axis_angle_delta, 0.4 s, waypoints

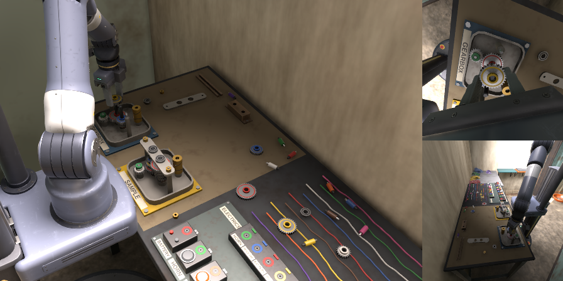R 294 368 114, 0 0 -100, 82 57 0, 47. Base. Camera -48 -752 939, 40 63 -67, 85 -53 1

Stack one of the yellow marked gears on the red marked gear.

position: -0.1 0.0 -4.0; gripper: 3.7
base: 0.0 0.0 0.0
